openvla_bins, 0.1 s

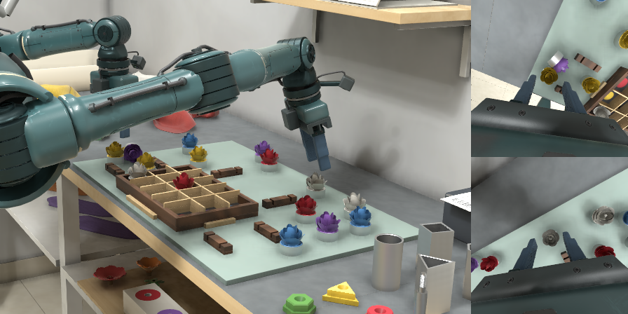R 157 4 1497, 25 90 35, 27 28 -92, 52. L -256 -59 1678, -1 96 29, 71 21 -67, 53. Base. Camera 514, 2 -96 -29

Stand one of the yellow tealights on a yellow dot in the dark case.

128 135 130 129 128 129 121 128 129 128 128 140 131 122 128 128 128
